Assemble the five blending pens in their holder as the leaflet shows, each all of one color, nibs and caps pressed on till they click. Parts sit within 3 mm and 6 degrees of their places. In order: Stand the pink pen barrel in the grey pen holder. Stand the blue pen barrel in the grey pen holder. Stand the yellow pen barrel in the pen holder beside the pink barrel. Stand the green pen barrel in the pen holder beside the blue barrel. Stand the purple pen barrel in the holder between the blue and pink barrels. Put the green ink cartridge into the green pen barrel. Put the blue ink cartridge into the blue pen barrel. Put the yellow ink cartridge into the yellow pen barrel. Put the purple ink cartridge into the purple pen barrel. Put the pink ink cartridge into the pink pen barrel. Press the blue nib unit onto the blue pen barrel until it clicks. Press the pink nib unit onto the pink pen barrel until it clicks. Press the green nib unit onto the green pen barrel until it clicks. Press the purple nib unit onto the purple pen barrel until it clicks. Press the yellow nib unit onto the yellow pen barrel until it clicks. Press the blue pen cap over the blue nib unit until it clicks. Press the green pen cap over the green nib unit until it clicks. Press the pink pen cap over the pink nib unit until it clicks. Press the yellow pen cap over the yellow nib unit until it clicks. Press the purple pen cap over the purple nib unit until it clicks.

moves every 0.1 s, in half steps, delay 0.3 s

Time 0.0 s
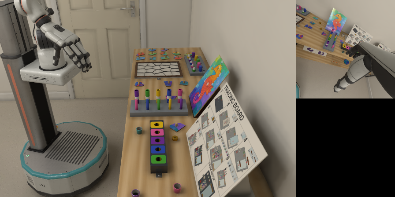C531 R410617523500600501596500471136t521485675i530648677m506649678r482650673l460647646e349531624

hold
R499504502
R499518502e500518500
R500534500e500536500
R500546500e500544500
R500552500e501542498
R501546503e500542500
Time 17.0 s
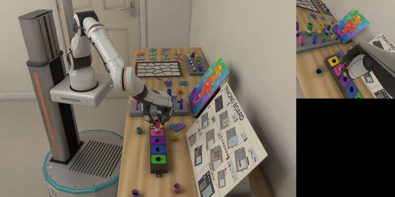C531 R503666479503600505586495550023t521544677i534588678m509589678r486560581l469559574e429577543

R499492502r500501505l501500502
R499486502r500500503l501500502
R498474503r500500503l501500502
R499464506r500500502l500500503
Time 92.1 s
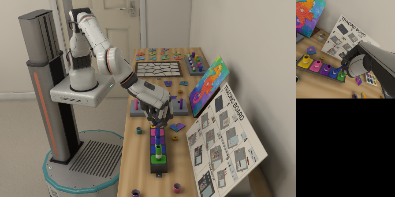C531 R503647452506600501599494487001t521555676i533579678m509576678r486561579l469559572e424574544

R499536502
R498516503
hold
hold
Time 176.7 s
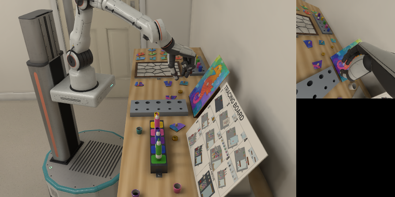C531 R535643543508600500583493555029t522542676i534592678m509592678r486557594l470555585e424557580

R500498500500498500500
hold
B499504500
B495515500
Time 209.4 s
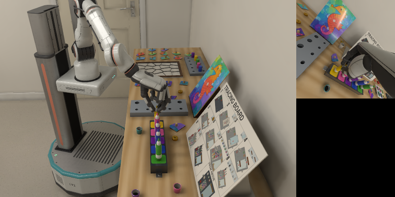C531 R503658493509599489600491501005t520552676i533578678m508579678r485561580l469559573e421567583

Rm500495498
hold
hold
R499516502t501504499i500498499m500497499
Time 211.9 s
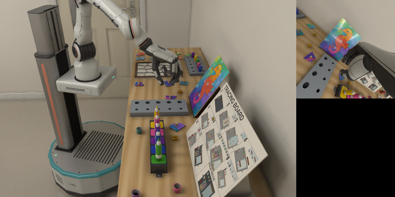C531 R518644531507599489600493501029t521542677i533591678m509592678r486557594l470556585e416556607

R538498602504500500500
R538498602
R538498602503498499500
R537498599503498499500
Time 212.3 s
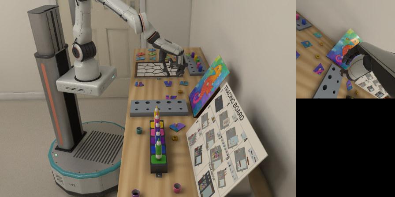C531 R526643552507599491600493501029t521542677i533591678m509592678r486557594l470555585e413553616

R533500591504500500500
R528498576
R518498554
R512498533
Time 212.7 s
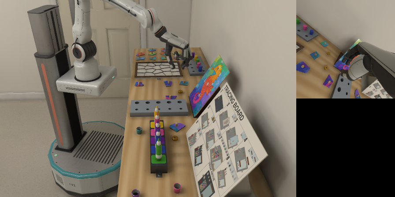C531 R535644574506600492600494501029t521542677i533591678m509592678r486557594l470555585e412552621

R505498515
R500498504
hold
hold
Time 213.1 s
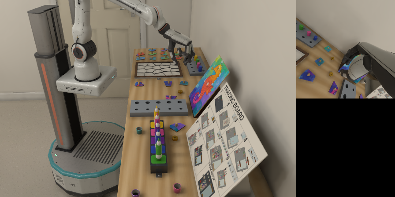C531 R539643585506600493600494501029t521542677i533591678m509592678r486557594l470555585e411552623

hold
hold
R498500499
R498500496
hold
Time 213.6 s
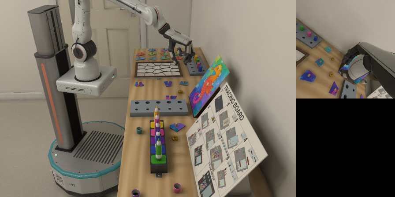C531 R539643585506600494600494501029t521542677i533591678m509592678r486557594l470555585e411552623

hold
hold
B501496500
B504486500
B508471500
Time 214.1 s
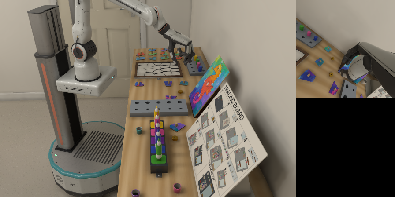C531 R539644584506600494600494501029t521542677i533591678m509592678r486557594l470555585e411552623

B512457500
B515449500
B516445500
B516448500
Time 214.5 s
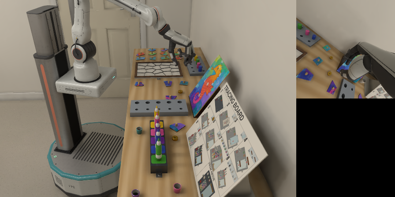C531 R539643579506600493600494501029t521542677i533591678m509592678r486557594l470555585e411552617

B514454500
B510466500
B505479500
hold
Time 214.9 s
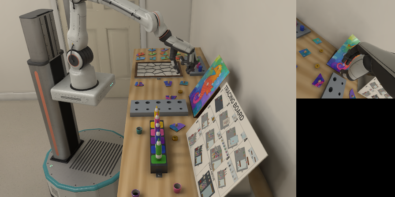C531 R539644554506600494600494501029t521542677i533591678m509592678r486557594l470555585e411552593

R499498506500500500500
hold
hold
hold
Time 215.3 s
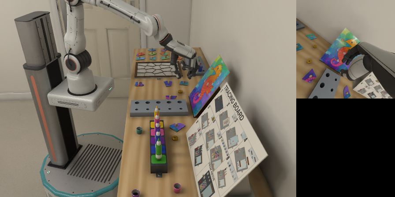C531 R539644543506600494600494501029t521542677i533591678m509592678r486557594l470555585e411552583

hold
hold
R503498514
R510498532
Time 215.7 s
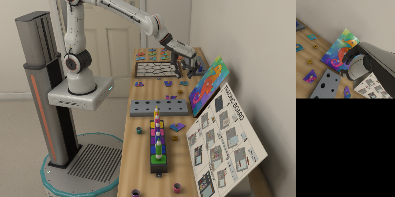C531 R539644544506600494600494501029t521542677i533591678m509592678r486557594l470555585e411552583

R522498559502500501500
R530498580
R536498593503500499500
R536498598503500499500
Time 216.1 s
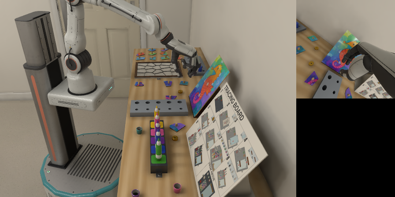C531 R541644549506600494600494501029t521542677i533591678m509592678r486557594l470555585e411552583

R537498599
R537498599503498499500
R537498599
R537498599506500499500
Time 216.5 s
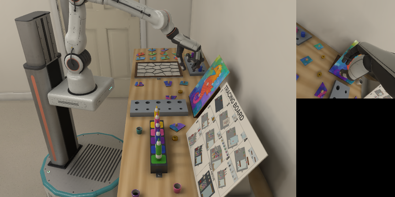C531 R549644569505600496600495501029t521542677i533591678m509592678r486557594l470555585e414553585

R536498600
R536500598
R536502598503500499500
R537506596504500500500
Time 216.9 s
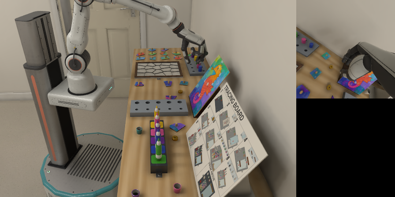C531 R556644588504600497600496501029t521542677i533591678m509592678r486557594l470555585e421554588

R537510596
R535518595
R533528594504498498500
R532538588
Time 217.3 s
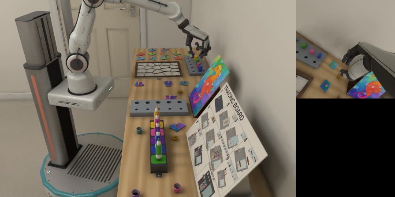C531 R566645612504600499600496501029t521542677i533591678m509592678r486557594l470555585e430557593

R528552579
R526566568
R518574547
R509570527
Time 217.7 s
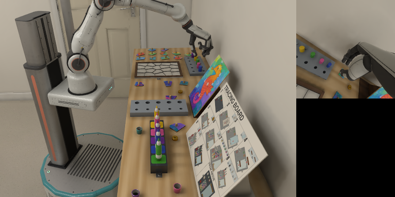C531 R573651630503600500600497501029t521542677i533591678m509592678r486557594l470555585e440562600

R503550511
R499530502
R498512496
R498506496
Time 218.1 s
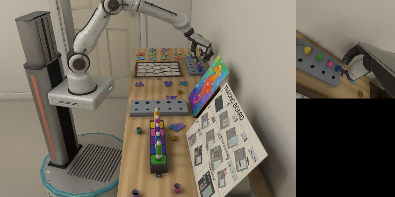C531 R577666642504600500600496501029t521542677i533591678m509592678r486557594l470555585e449569605

hold
hold
hold
hold
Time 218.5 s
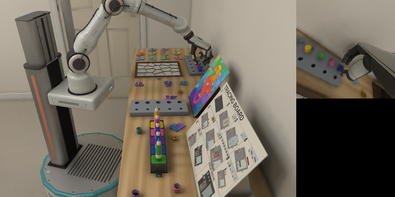C531 R578671642504600500600496501029t521542677i533591678m509592678r486557594l470555585e450570606

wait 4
R496510500
R494522501
R496528502
R498524499
R498516499
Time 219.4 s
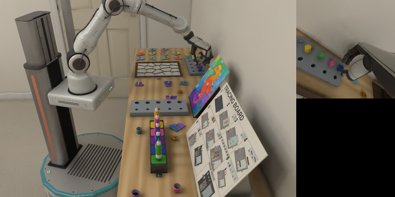C531 R578671642504600500600496501029t521542677i533591678m509592678r486557594l470555585e450570606

R497510498
R498504499
R498502499
hold
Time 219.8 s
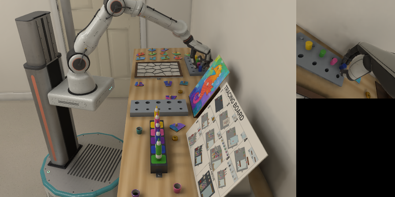C531 R577677642504600500600496501029t521542677i533591678m509592678r486557594l470555585e452572607

hold
hold
Rt500505500i500496500m500495500
R498496496
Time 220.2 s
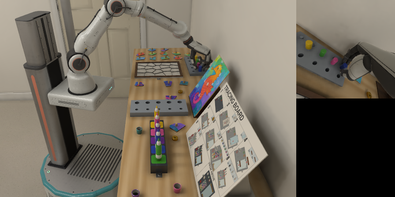C531 R577678642504600500600496501029t521542677i533591678m509592678r486557594l470555585e452572607

Rt500505500i500496500m500495500
Rt500505500i500496500m500495500
Rt500504500i500496500m500495500
Rt500501500i500495500m500494500
Rt500503499i500499500m500498499
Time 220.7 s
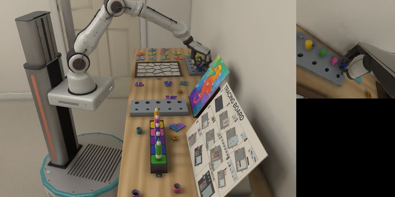C531 R577678642504600500600496501019t521547677i533587678m509587678r486557594l470555585e452572607

Rt501510497i499498499m499497498r500500497l500500497
Rt502516495i499496498m499496497r500500496l501500496
Rt501516495i499494498m499494497r500500496l501501496
R497490498i499492498m500493497r500500496l501501496
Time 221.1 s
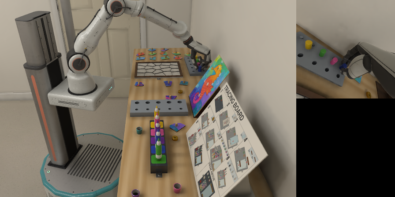C531 R577678642504600500600496501015t521547677i534585678m509583678r486557594l470555585e452572607

R497476498r500500496l501501496
R498450496r500500496
R495424492r500501496l500501497
R491404480
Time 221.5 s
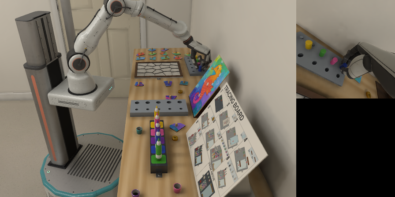C531 R577677642504600500600496501013t521550676i534585678m509584678r486557588l470556579e452572607

R485400467r499501496l500501497
R479404451
R472414435r499501497l500501497
R467428421
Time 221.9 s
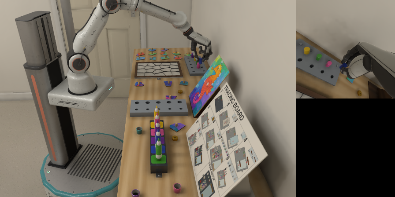C531 R577663640505600500600495501013t521550676i534585678m509583678r486557584l470558576e447567604

R465444409r500502498l500501499
R463458404
R459470399
R457480395i499492497r499502499
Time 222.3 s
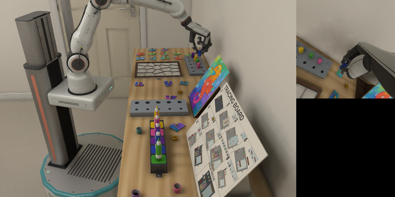C531 R571644625505600501600495501013t521550676i534585678m509583678r486558581l469559573e437560598

R458488394
R457492395
R459496396499502502500
R458498394
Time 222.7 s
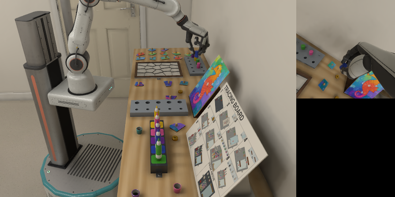C531 R562638603505600501600495501013t521550676i534585678m509583678r486560580l469559572e426556591

R459500396
R457500395
R458500394
R459498396
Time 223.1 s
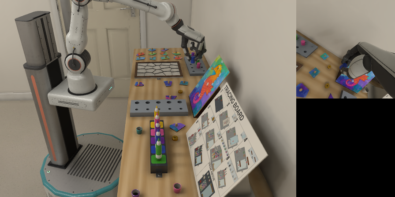C531 R554637581505600501600495501013t521550676i534585678m509583678r485561580l469559572e418553587

R459498396
R459498396
R457500395
R458500398
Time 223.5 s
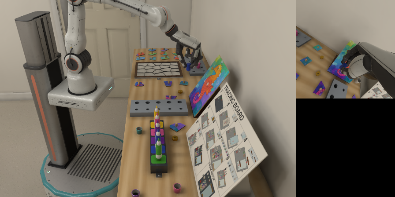C531 R545638559505600501600495501013t521550676i534585678m509583678r485561580l469559572e413552584

R459500396
R459498396
R458500398
R458500398
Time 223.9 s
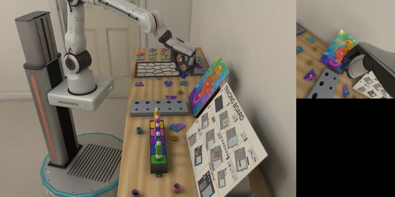C531 R536638537505600502600495501013t521550676i534585678m509583678r485561580l469559572e412553581

R459500396
R460498397
R459498396
R458500398
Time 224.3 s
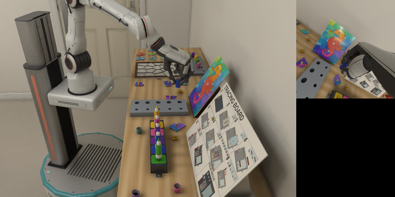C531 R527638514505600502600495501013t521550676i534585678m509583678r485561580l469559572e414554575

R459502399
R459502399499502502500
R459502399
R458504398
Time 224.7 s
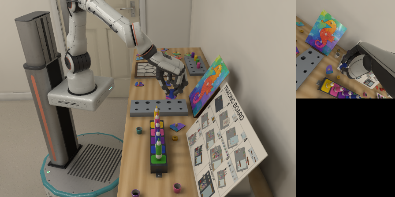C531 R518638492505600502600495501013t521550676i534585678m509583678r485561580l469559572e418556566

R458508401
R461512405497500501500
R465516417
R474518439
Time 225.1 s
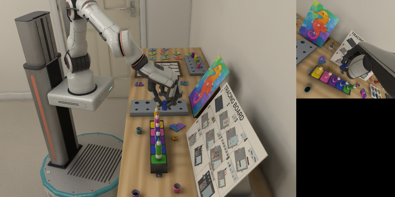C531 R510639469504600502600496500013t521550676i534585678m509583678r485561580l469559572e421562553

R485516467
R494512487
R495506497
R497502501
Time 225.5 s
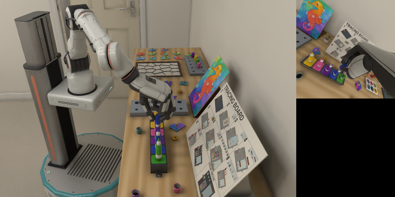C531 R503643453504600502600496500013t521550676i534585678m509583678r485561580l469559572e422570540

R499498502
hold
hold
hold
hold
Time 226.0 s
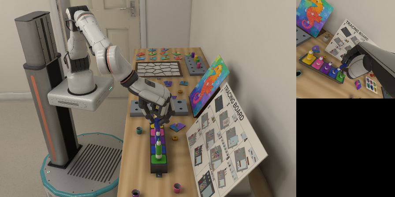C531 R503644452504600501600496500013t521550676i534585678m509583678r485561580l469559572e422571538

hold
R499498506
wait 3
R502508504497500501500t502518494i497490496m499492496
R503520502496500500500t504531488i496483493m499485493r500500501l501499501
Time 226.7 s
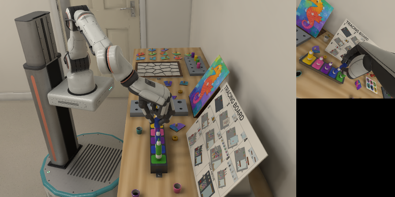C531 R503644452504600501600496500013t521550676i534585678m509583678r485561580l469559572e422570539

R503526502t506542482i496478491m499480491
R499528502t506542481i497477491m499481491
R499526502r500501499l500501499
R499522502t505541481
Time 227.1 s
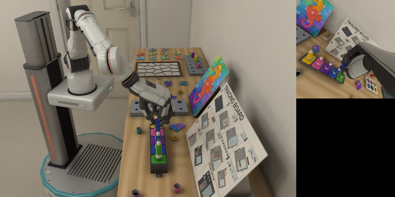C531 R503647452504600499600496500012t521550676i533584677m509583677r485561580l469559573e422570539

R499520502
R496520502
R496518502
R496524502
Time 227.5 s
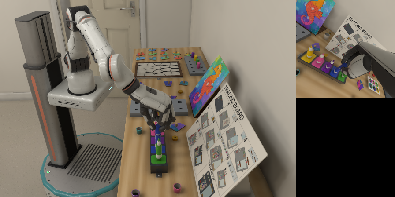C531 R503653452504600499600496500010t522552676i535584677m509583677r486561580l469559572e423571539

R496532502
R496536502t505541481i495481492m499480490
R496536502
hold
